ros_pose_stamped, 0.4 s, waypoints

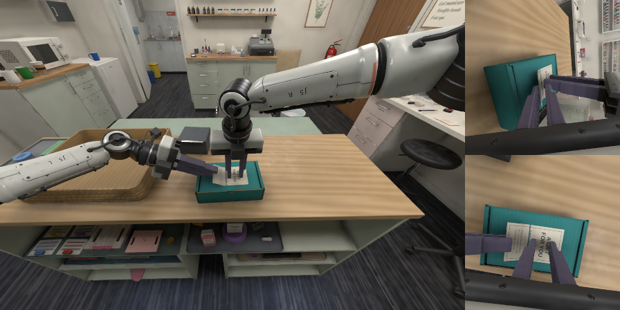R 491 -8 72, 14 1 -99, 7 -100 0, 27. L 487 64 83, 7 -88 -46, 3 -46 89, 12. Base. Head 0 41. Camera 153 0 446, 75 0 -66, 0 -100 0
right_pose: {position: {x: 0.4913, y: -0.0077, z: 0.0721}, orientation: {x: -0.997, y: -0.035, z: -0.070, w: 0.003}}
right_gripper: {position: 0.0268}
left_pose: {position: {x: 0.4875, y: 0.0642, z: 0.0826}, orientation: {x: 0.854, y: 0.032, z: 0.021, w: 0.519}}
left_gripper: {position: 0.0122}
base: {forward: 0.0000, left: 0.0000, turn_left: 0.000}
head: {pan: 0.001, tilt: 0.720}

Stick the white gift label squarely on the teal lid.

right_pose: {position: {x: 0.4913, y: -0.0077, z: 0.0741}, orientation: {x: -0.997, y: -0.035, z: -0.070, w: 0.004}}
right_gripper: {position: 0.0267}
left_pose: {position: {x: 0.4856, y: 0.0897, z: 0.0848}, orientation: {x: 0.854, y: 0.032, z: 0.020, w: 0.519}}
head: {pan: 0.003, tilt: 0.721}
